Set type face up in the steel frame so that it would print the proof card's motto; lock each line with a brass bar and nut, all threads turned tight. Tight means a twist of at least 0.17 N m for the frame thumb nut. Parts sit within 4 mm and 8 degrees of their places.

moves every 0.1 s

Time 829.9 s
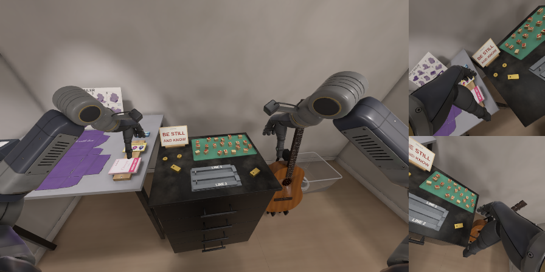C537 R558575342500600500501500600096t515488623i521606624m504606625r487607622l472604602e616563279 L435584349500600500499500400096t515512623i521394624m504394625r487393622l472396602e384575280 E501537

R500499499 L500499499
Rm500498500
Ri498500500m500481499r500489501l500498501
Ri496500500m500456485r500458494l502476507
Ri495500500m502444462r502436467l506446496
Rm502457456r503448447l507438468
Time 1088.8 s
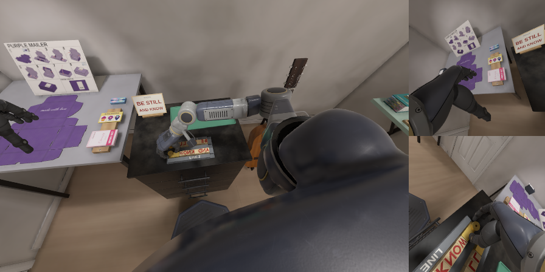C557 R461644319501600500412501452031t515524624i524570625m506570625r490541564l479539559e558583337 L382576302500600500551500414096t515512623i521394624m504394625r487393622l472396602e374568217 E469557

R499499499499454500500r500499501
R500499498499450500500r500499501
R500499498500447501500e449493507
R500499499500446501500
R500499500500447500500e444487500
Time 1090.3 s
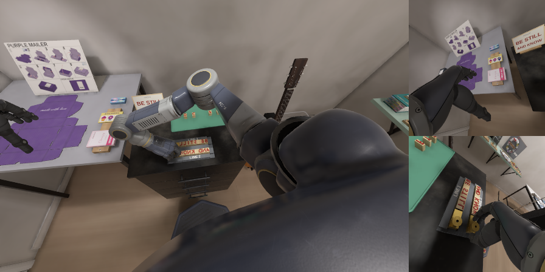C557 R460644319500600500600500492031t515524624i524570625m506570625r490540566l478539559e501567334 L382576302500600500551500414096t515512623i521394624m504394625r487393622l472396602e374568217 E469557

hold
hold
R501499499t500504500i500495500m500495500
hold
Rt500504500m500495500
Rt500504500i500495500m500495500
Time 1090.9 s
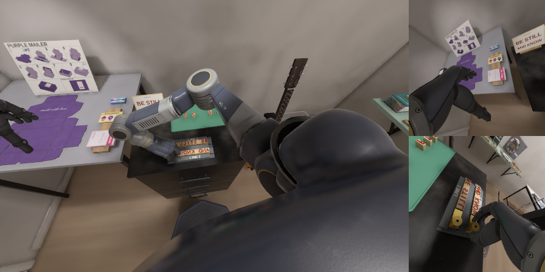C557 R460644319500600500600500492023t515527624i524565625m506565625r490540566l478539559e501567334 L382576302500600500551500414096t515512623i521394624m504394625r487393622l472396602e374568217 E469557

Ri500497500m500495500
Rt500504500i500501500m500500499
Rt500502499i499497499m500498499
Rt501510497i499493498m500494497r500500498l501500499
Rt502517495i498489497m500490497r500500497l501500497
Rt502519494i498488497m499489496
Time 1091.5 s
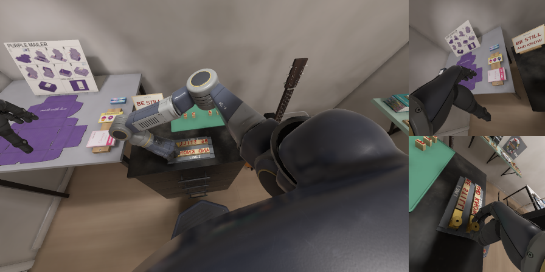C557 R460644319500600500600500491017t515531624i524563625m506563625r490540564l479539558e501567334 L382576302500600500551500414096t515512623i521394624m504394625r487393622l472396602e374568217 E469557

R501500500501506500500r500500497
R501500500501517500500t501519494r500500497l501501497
R501500500500530501500t502515495i499490497m500492497e511506505
R501500500500543501500t502513496i499491497r500500497
R501500500500551500500t502512496i499492497m500493497r500500497l500500498e527512510
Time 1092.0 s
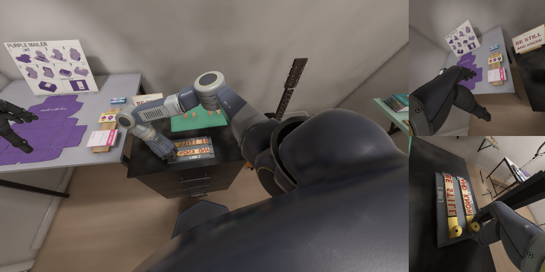C557 R460644319500600501581500442017t514531624i524563626m506563625r490540560l479540554e506570336 L382576302500600500551500414096t515512623i521394624m504394625r487393622l472396602e374568217 E469557

R502500500499554500500t502514496i498491497m500492497l500500498
R502500500500554501500t502517495i498491497m500491497r500501497e542510513
R502500500500554501500t502515495m500492497l500501499
R502500500500554500500t502514496i499492498m500493497l500501499e550509508
R502500500500554500500t503516495i499491497m500492496r499501499
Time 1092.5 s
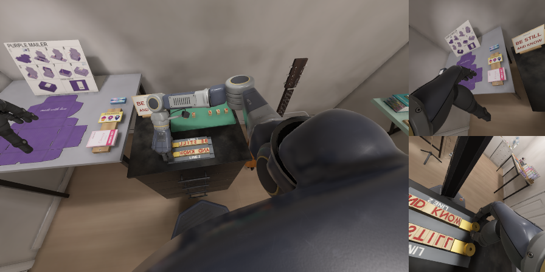C557 R460644319501600500491500400017t514531624i524562625m506563625r490541557l479541552e529576342 L382576302500600500551500414096t515512623i521394624m504394625r487393622l472396602e374568217 E469557

R502500500500554500500t503518494i498490497m500491496l500501499e554507500
R502500500500554500500t503519494m500490496r499501499
R502500499500550500500r500502499e544497496
R501500499501544501500e532486498
R501500500501540500500e519474502
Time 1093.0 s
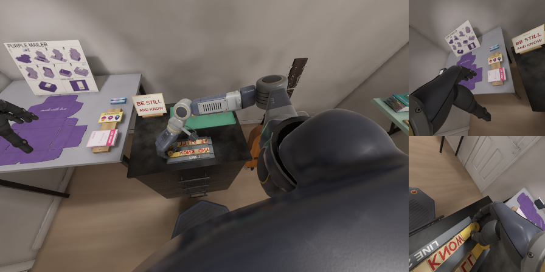C557 R460644319500600500415500448017t514531624i523562625m507563625r490543556l478542551e554575341 L382576302500600500551500414096t515512623i521394624m504394625r487393622l472396602e374568217 E469557

R502500500500536500500
R502500499500532500500e510496498
R502501498500531500500e513524491
R502501498500532500500e512540486
R502500499501536499500t505519494
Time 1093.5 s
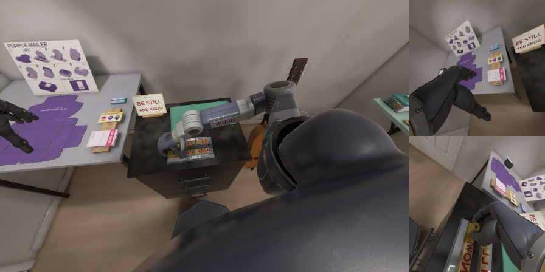C557 R460644319500600499400500508016t513531624i523563625m507563625r490543556l478542551e562578338 L382576302500600500551500414096t515512623i521394624m504394625r487393622l472396602e374568217 E469557

R501501499501540499500
R501500499501546500500
R501500499500551500500e469550478
R500500499500554499500
R500500499500554499500e445536480
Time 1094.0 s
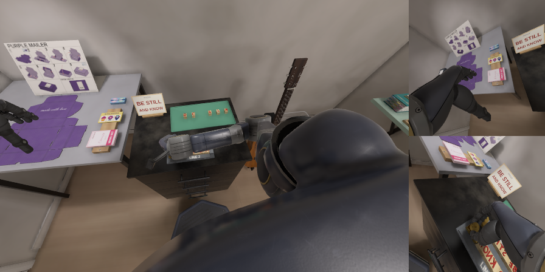C557 R460644319499600499446500584017t515531624i523562625m507562625r490543556l478542551e550605326 L382575302500600500551500414096t515512623i521394624m504394625r487393622l472396602e374568217 E469557

R501500499501548499500
R501500499501538498500
R501500499500524498500
R501500498500510499500
hold
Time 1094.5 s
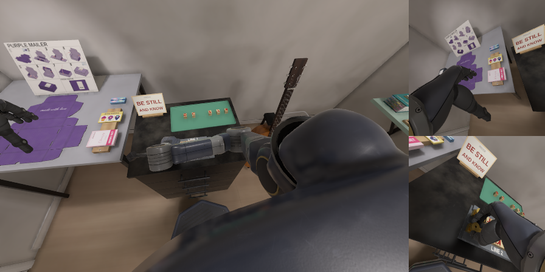C557 R460644319499600500491500600017t514531624i523562625m507562625r490543556l478542551e534613319 L382575302500600500551500414096t515512623i521394624m504394625r487393622l472396602e374568217 E469557

hold
Rt504518494
R501500499500499499500t502509498i499495499m500495499
R501500499500496500500t500499500i500501500m500501500
R501500499500486500500t500498500i500502500m500502500e514493508
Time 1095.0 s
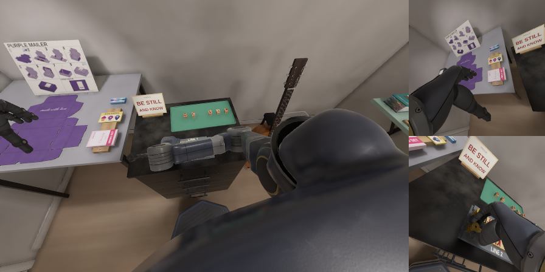C557 R460644319499600500486500599019t514529624i523564626m507564626r490543556l478542551e534613320 L382576302500600500551500414096t515512623i521394624m504394625r487393622l472396602e374568217 E469557

R501500499500474500500t500497500i500503500m500503500
R501500500500461500500t500497500i500503500m500503500e539482516
R502500500500451500500t500495500i500505500m500505500r500498502l500499502e548472520
R503500500500447500500t500496500r500499504l500499503
R503499500500447500500r500498507l501497504e541453521
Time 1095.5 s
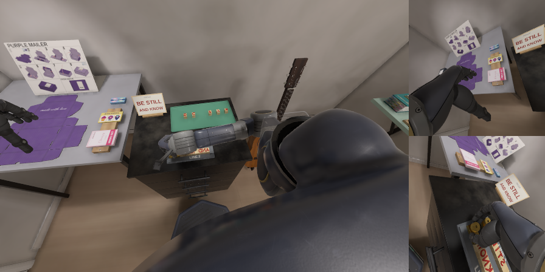C557 R460644319501600500417501556030t514524624i523569626m507570626r490542558l478541553e555601329 L382575302500600500551500414096t515512623i521394624m504394625r487393622l472396602e374568217 E469557

R502499500499451500500l501499505
R501500500499456500500t501500500r500500504
R500499500499461501500r500500502l500500503
R500498501500465501500r500500502
R500498502500468501500l500500502
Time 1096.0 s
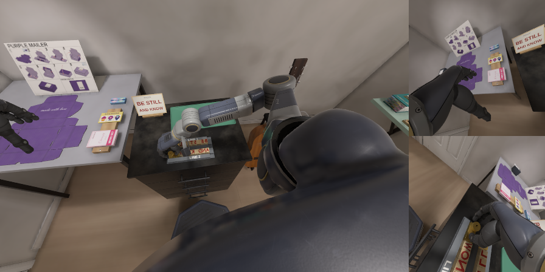C557 R461645319501600500402501482031t515524624i523570626m507570626r490541564l478539558e560574339 L382576302500600500551500414096t515512623i521394624m504394625r487393622l472396602e374568217 E469557

R500499502500469501500r500500502
R499499500500466500500r500499501e489517499
R500499499499462500500r500499501
R500499498499458500500
R500499499500452500500
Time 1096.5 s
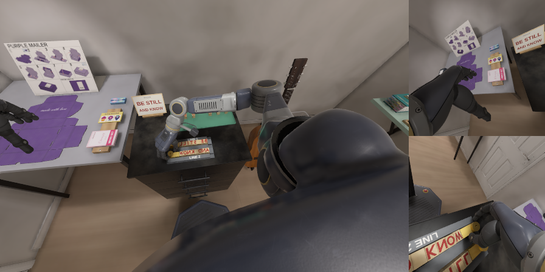C557 R460644319501600500437500422031t515524624i523570626m507570626r490540566l478539559e551579340 L382576302500600500551500414096t515512623i521394624m504394625r487393622l472396602e374568217 E469557

R500500499500448501500
R500500499500446501500e446495503
R500500499500446500500
R500499499501446500500e442485496
R501499499501446500500e446483492
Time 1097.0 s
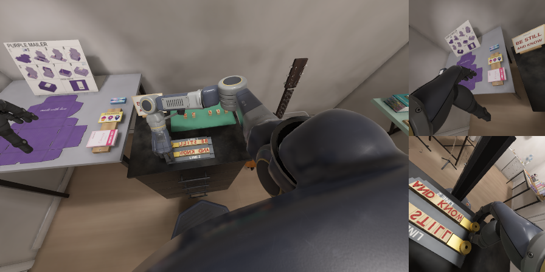C557 R460644319500600500534500406031t515524624i523570626m507570626r490540566l478539559e524576340 L382576302500600500551500414096t515512623i521394624m504394625r487393622l472396602e374568217 E469557

R501499500501446500500e451485489
R501500499500446500500
R501499499500446500500e465488487
R501499500501450500500
R501500499500459500500
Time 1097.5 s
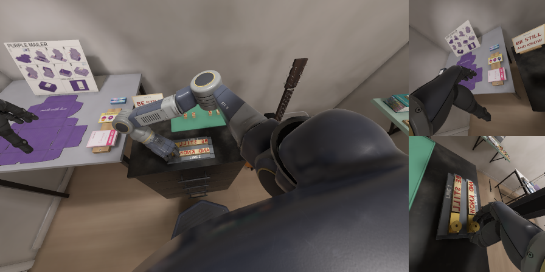C557 R460644319500600500597500476031t515524624i523570626m507570626r490540566l478539559e504569335 L382576302500600500551500414096t515512623i521394624m504394625r487393622l472396602e374568217 E469557

R502500499500471499500e487492494
R501499500500486500500
hold
hold
R502500500t500501501i500497500m500498500
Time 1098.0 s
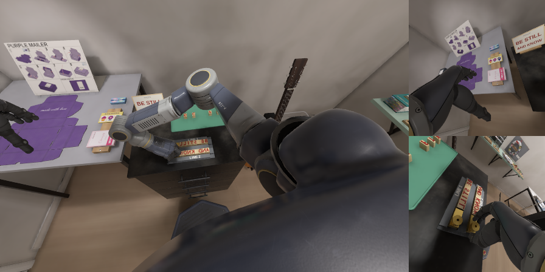C557 R460644319500600500600500495031t515524624i523570626m507570626r490540566l478539559e500567333 L382576302500600500551500414096t515512623i521394624m504394625r487393622l472396602e374568217 E469557

Rt500504501i500494500m500494500
Rt500505500i500494500
Rt500507500i500494500m500494500
Rt500506500i500498500m500494500
Rt500505500m500499500
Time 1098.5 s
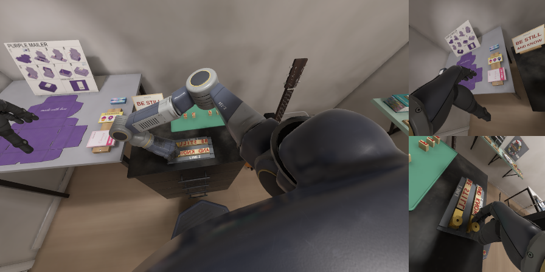C557 R460644319500600500600500494020t515529625i524564626m507564626r490540566l478539559e501567333 L382576302500600500551500414096t515512623i521394624m504394625r487393622l472396602e374568217 E469557

Rt500506498i499495498m500497498
Rt501513495i499491497m499493496r500500497l501500498
Rt501515495i499490497m499491496
R501499499500508500500r500500497l501500497
R501499499500519500500t502515495i498490497r500500497
R501499500500533500500t502516495m500491497r500500497l501500498
